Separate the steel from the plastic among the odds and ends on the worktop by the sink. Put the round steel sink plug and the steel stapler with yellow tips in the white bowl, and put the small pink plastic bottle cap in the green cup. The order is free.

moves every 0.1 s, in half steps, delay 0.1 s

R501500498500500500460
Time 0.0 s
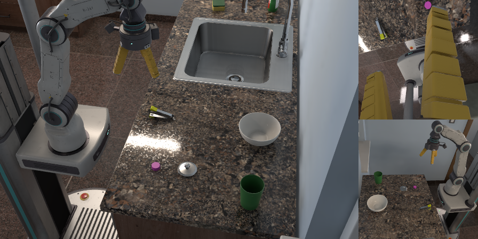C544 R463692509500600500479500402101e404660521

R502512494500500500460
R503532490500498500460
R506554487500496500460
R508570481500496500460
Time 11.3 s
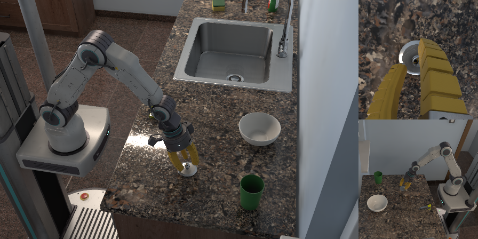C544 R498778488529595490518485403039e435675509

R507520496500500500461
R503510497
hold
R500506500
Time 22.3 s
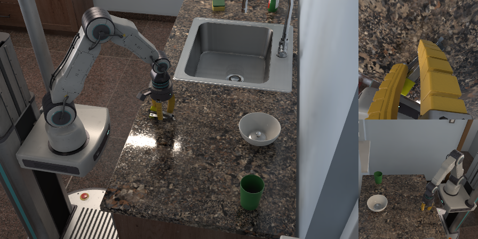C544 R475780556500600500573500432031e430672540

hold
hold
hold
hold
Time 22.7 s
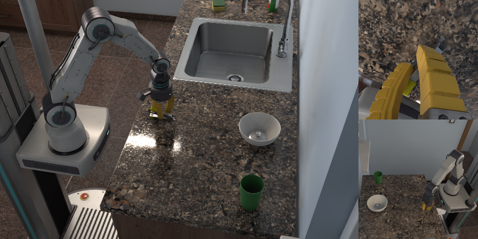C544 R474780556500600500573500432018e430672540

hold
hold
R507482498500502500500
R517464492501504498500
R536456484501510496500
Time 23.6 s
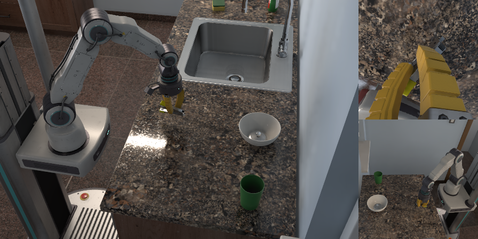C544 R487769551506600501565497424018e430671536

R590474464505522483500
R590476464505520483500
R591474462506520481500
R591474462504520478500
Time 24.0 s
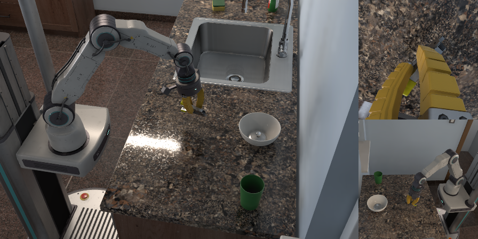C544 R507763544517598503552493415018e437675533

R591474462504518478500
R591474462504518480500
R591476462504516480500
R591476462504516480500
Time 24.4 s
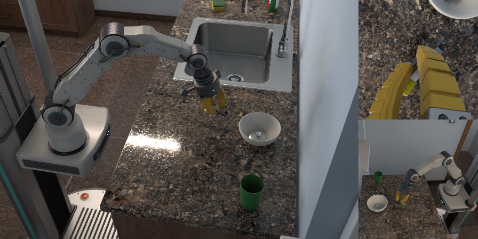C544 R530757535533594502536490407018e447683528

R590476464504516480500
R590478464503514482500
R587484467503512484500
R575496472502510486500
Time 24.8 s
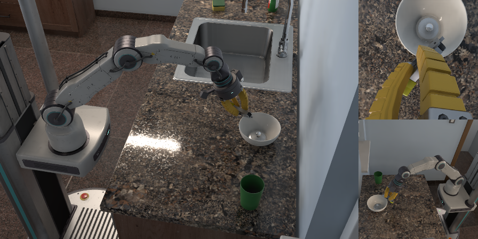C544 R547753529544590501525489404017e454691526

R563506477501506490500
R542514485502504492500
R526520491
R512510495
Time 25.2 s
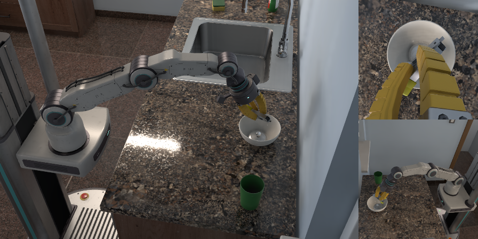C544 R562755524551586500518489402017e465710524

R501504498501500498500
R498496499
hold
hold
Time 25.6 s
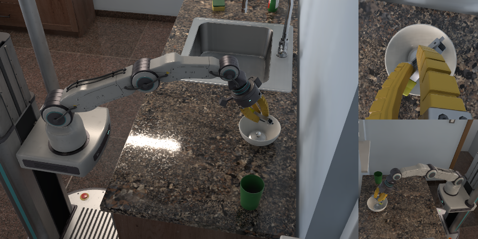C544 R563756524552586500518489402017e465709524

hold
hold
R497498497
R496498499
hold
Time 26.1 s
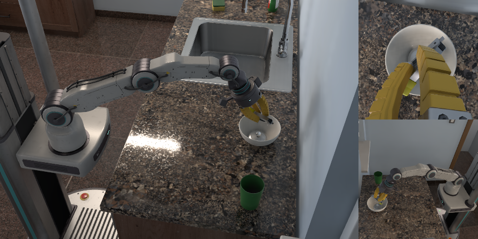C544 R563756524551586500518489402017e465709524

hold
hold
R501514496
R505530497
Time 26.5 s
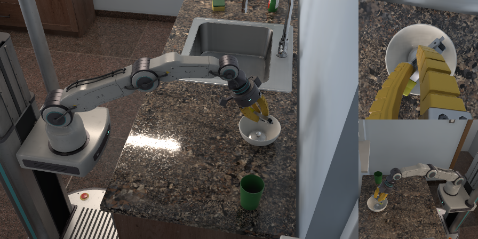C544 R563756524552586500518489402018e465709524

R509542498
R511544499
R511542497
R509536498
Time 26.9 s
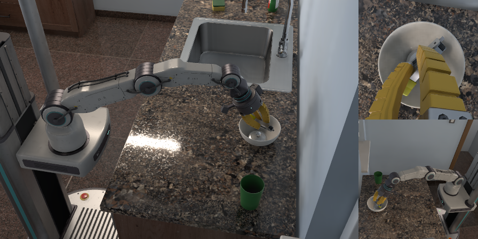C544 R565767524551586500518489402018e467715524

R505526497
R502516499
R501506498
hold
